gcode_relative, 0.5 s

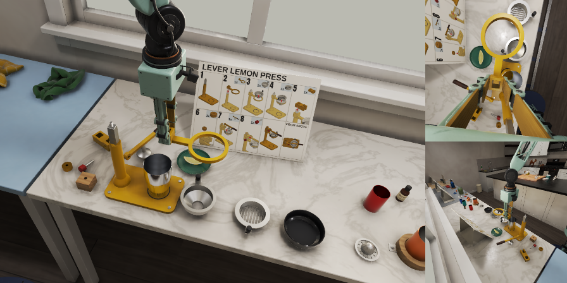R 510 -533 219, 2 -2 -100, -100 0 -2, 35. Base. Camera -138 -768 879, 70 11 -71, 23 -97 8

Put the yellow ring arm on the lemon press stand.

G91 G1 X-39.4 Y90.5 Z70.7 A0.0 B0.0 C0.0 S25.8
